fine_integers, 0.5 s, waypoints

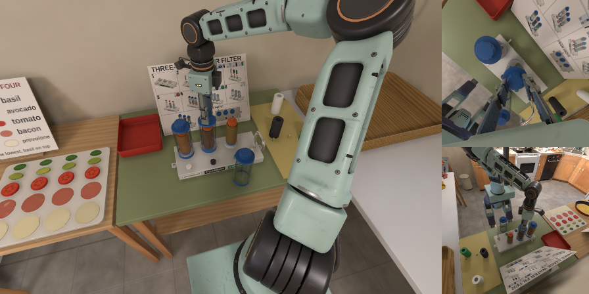R 520 21 224, 0 -2 -100, 88 -48 1, 36. Base. Head -15 52. Camera -7 115 714, 60 -16 -78, -26 -96 0
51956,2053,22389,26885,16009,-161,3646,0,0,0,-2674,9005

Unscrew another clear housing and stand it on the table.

52313,2298,22736,14677,27800,38,2563,-21,22,-2,-2661,8988
